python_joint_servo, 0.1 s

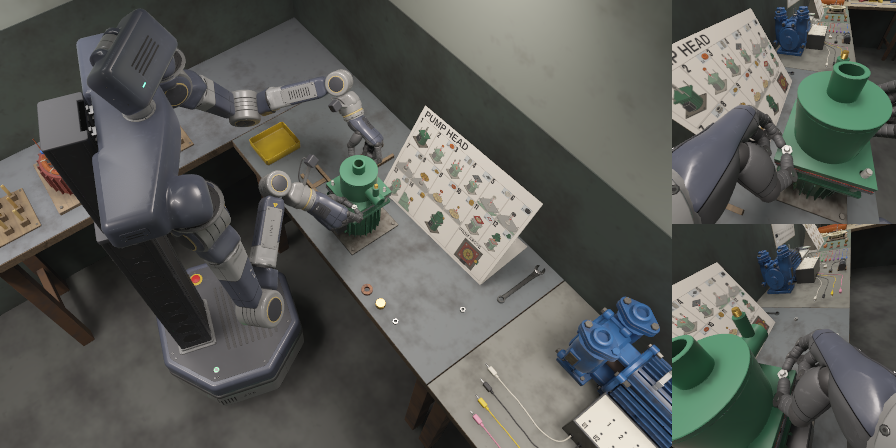R joints 49 23 -102 117 -35 -100 134, 457 -118 172, 70 24 -67, 33 -94 0, 2, tips 17 35 105, 19 59 107, 7 45 63, -10 43 56, -22 42 51. L joints 19 42 -38 75 66 -79 -4, 522 6 171, -36 -45 -82, -78 63 0, 2, tips 19 -35 107, 18 -59 108, 6 -45 63, -10 -42 56, -22 -42 51. Torso joints 573. Base. Camera 186 -902 1466, 14 50 -86, 95 -31 -3
right.servo_j([0.854, 0.395, -1.778, 2.041, -0.619, -1.739, 2.331])
right.gripper.move(0.002)
right.move_thumb(0.017, 0.035, 0.105)
right.move_index(0.019, 0.059, 0.107)
right.move_middle(0.007, 0.045, 0.063)
right.move_ring(-0.010, 0.043, 0.056)
right.move_little(-0.022, 0.042, 0.051)
left.servo_j([0.332, 0.733, -0.668, 1.315, 1.145, -1.377, -0.066])
left.gripper.move(0.002)
left.move_thumb(0.019, -0.035, 0.107)
left.move_index(0.018, -0.059, 0.108)
left.move_middle(0.006, -0.045, 0.063)
left.move_ring(-0.010, -0.042, 0.056)
left.move_little(-0.022, -0.042, 0.051)
torso.move(0.573)
base.move(0.000, 0.000, 0.000)

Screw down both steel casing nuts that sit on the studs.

right.servo_j([0.852, 0.395, -1.774, 2.035, -0.618, -1.734, 2.333])
right.gripper.move(0.000)
right.move_thumb(0.021, 0.057, 0.091)
right.move_index(0.023, 0.037, 0.091)
left.servo_j([0.333, 0.728, -0.669, 1.319, 1.148, -1.379, -0.068])
left.gripper.move(0.000)
left.move_thumb(0.020, -0.059, 0.088)
left.move_index(0.024, -0.035, 0.090)
left.move_ring(-0.010, -0.043, 0.056)
left.move_little(-0.021, -0.042, 0.051)
